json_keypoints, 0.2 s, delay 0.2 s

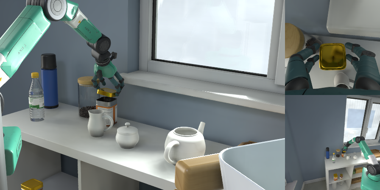R 582 -431 161, 46 -21 -86, -58 -80 -11, 66, tips 19 -41 147, 18 41 147, -18 46 147, -18 -46 147. Camera -1106 -275 607, 95 -17 -27, -17 -99 2
{"arm": {"points": [526.3, -405.1, 264.7, 606.7, -396.1, 166.3, 556.7, -465.0, 156.5], "thumb": [18.6, -40.8, 146.5], "index": [18.4, 40.9, 146.7], "middle": [-18.4, 45.7, 146.6], "ring": [-18.4, -45.8, 146.6]}}

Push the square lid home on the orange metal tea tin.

{"arm": {"points": [527.0, -401.1, 245.2, 608.3, -391.8, 147.3, 557.6, -461.0, 136.9], "thumb": [18.6, -41.4, 146.5], "index": [18.4, 41.4, 146.3], "middle": [-18.4, 10.6, 139.6], "ring": [-18.4, -10.8, 139.6]}}
